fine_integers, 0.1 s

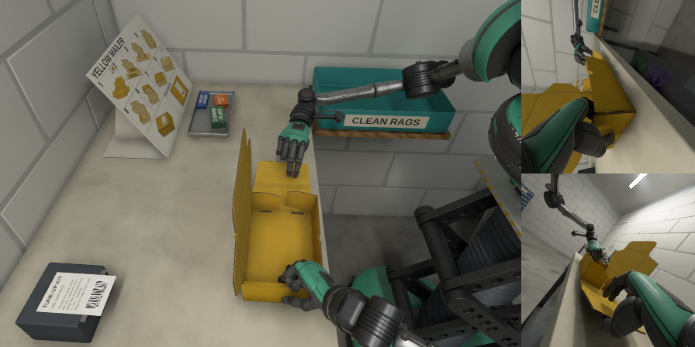R 475 -183 42, 15 60 -79, 17 77 62, 32, tips 15 22 124, 23 69 125, 6 70 125, -10 40 66, -21 39 60. L 497 161 33, 64 -5 -77, -3 100 -8, 3, tips 14 -39 123, 22 -57 123, 3 -58 125, -10 -44 55, -22 -41 50. Base. Camera 545 483 670, 2 -72 -69, -100 -4 2
47534,-18287,4181,3271,28680,9905,3228,1483,2227,12408,2328,6935,12521,616,6974,12495,-951,3977,6556,-2134,3918,5952,49734,16078,3290,-718,24442,-904,312,1385,-3935,12265,2249,-5703,12340,302,-5792,12457,-979,-4355,5514,-2185,-4145,5042,0,0,0

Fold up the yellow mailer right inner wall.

48417,-16590,7323,3059,28983,9424,3039,1552,2430,12406,2326,6939,12519,609,7016,12457,-961,4054,6517,-2171,3882,5932,49716,16055,1958,-590,24477,-475,0,2084,-7547,10079,2043,-4229,11649,532,-3830,11421,-982,-4285,5717,-2148,-4150,5046,1,-13,-5
